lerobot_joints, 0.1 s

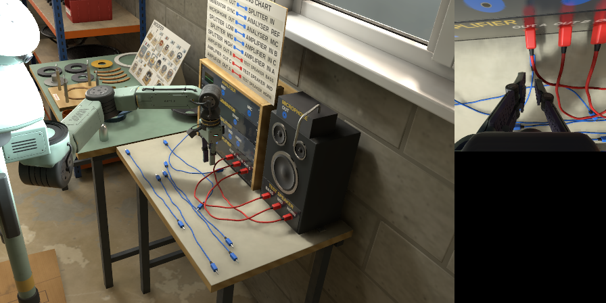R joints -54 93 83 91 -91 -95 -32, 785 79 63, 6 0 -100, -9 -100 -1, 16. Torso joints 618. Base. Camera 69 -1115 954, 47 71 -52, 86 -51 7
{"j1.pos": -53.7, "j2.pos": 93.1, "j3.pos": 82.6, "j4.pos": 91.1, "j5.pos": -90.9, "j6.pos": -94.7, "j7.pos": -32.4, "grip.pos": 13, "t1.pos": 617.7, "forward.pos": 0.0, "left.pos": 0.0, "turn_left.pos": 0.0}

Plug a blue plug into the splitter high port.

{"j1.pos": -52.7, "j2.pos": 92.0, "j3.pos": 83.3, "j4.pos": 89.9, "j5.pos": -91.1, "j6.pos": -95.5, "j7.pos": -25.2, "grip.pos": 13, "t1.pos": 617.7, "forward.pos": -0.1, "left.pos": 0.0, "turn_left.pos": 0.0}
